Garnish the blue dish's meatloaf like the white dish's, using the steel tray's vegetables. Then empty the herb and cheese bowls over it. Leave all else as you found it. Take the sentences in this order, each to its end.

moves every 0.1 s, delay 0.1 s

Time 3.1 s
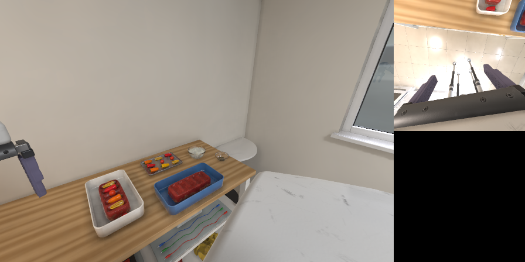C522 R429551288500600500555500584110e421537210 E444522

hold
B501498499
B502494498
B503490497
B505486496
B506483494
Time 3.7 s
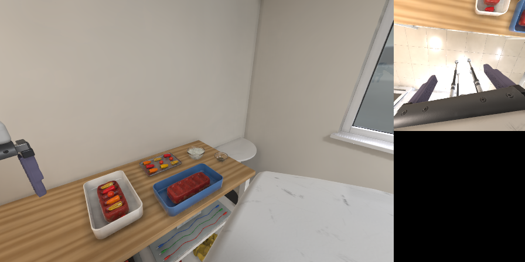C522 R429551288500600501555500584110e421537210 E444522

B507479493
B508476492
B509473491
B510470490
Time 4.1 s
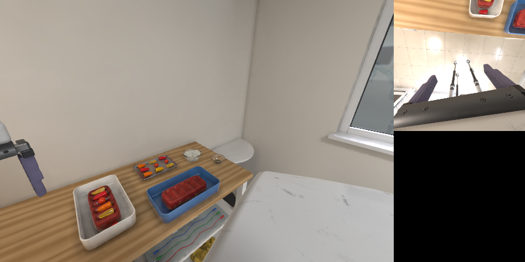C522 R429551288500600501555500584110e421537210 E444522

B511467489
B513465488
B513462487
B514460486
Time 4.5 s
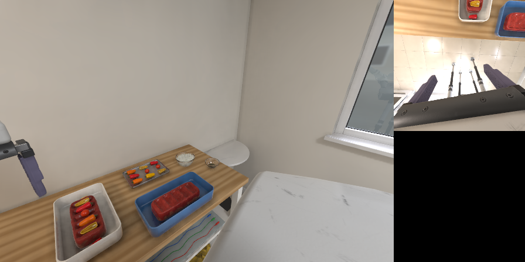C522 R429551288500600500555500584110e421537210 E444522

B514458486
B515456485
B515454485
B516453484
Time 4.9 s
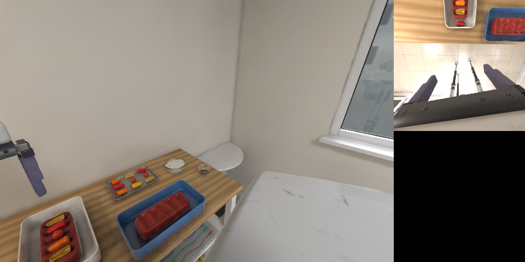C522 R429551288500600500555500584110e421537210 E444522

B516452484
B517452483
B517451483
B517451483
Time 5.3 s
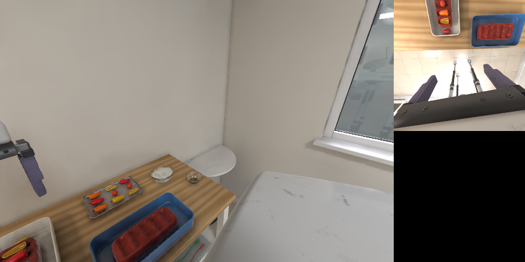C522 R429551288500600500555500584110e421537210 E444522

B516451484
B516452484
B516452484
B516453484
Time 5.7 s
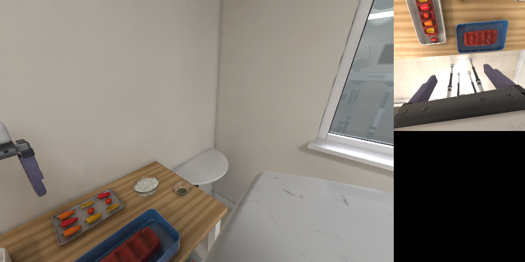C522 R429551288500600500555500584110e421537210 E444522

B515454485
B515456485
B514458486
B514460486
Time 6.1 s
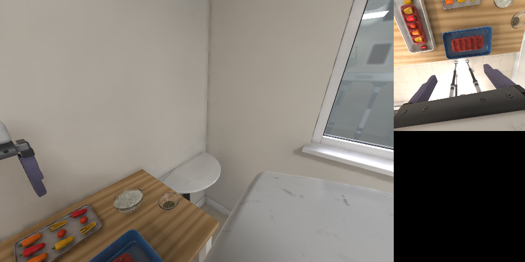C522 R429551288500600500555500584110e421537210 E444522

B513462487
B512465488
B511468489
B510471490
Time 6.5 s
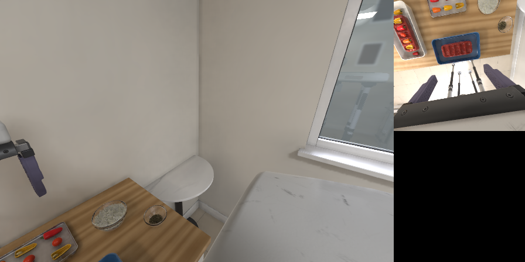C522 R429551288500600500555500584110e421537210 E444522

B509473491
B508476492
B507480493
B506484495
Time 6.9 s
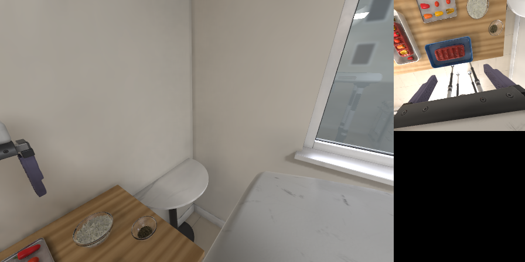C522 R429551288500600500555500584110e421537210 E444522

B504488496
B503491497
B502494498
hold
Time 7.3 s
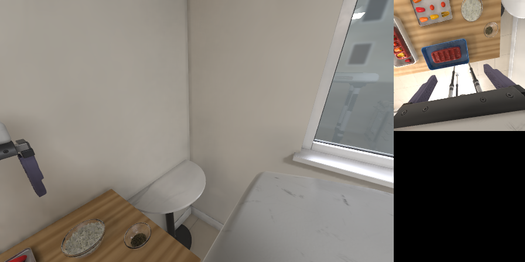C522 R429551288500600500555500584110e421537210 E444522

hold
hold
hold
hold
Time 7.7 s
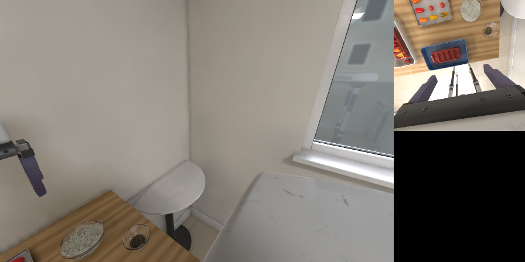C522 R429551288500600500555500584110e421537210 E444522

hold
E510503
E532509
E564519
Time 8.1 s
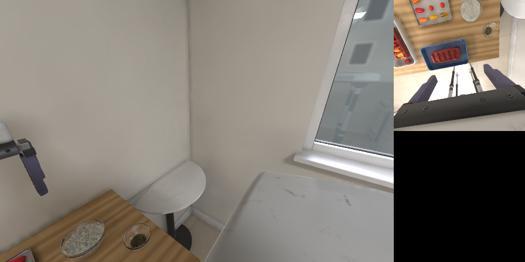C522 R430551290500600500556500583110e421537211 E445522

E598529
E628537
E649543
E658546
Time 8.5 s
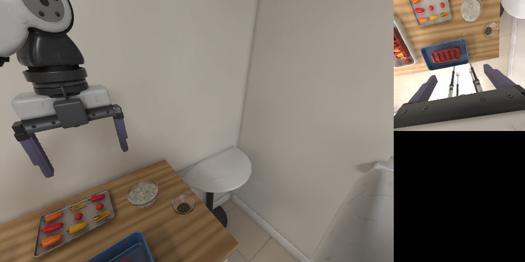C529 R459548313500600500583500555110e421534244 E467529

E656546
E642541
E617534
E584524
